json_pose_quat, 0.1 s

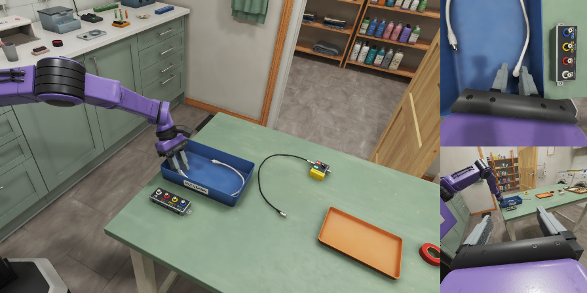R 484 -104 334, 4 100 -7, 100 -4 8, 94. L 384 664 33, 47 3 -88, 6 -100 0, 26. Camera 916 178 720, -48 62 -62, 75 66 8
{"right": {"position": [0.484, -0.104, 0.334], "rotation": [0.453, -0.508, -0.526, -0.510], "gripper": 0.094}, "left": {"position": [0.384, 0.664, 0.033], "rotation": [0.007, -0.970, -0.028, -0.243], "gripper": 0.026}}

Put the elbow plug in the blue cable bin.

{"left": {"position": [0.382, 0.663, 0.048], "rotation": [0.007, -0.970, -0.028, -0.242]}}
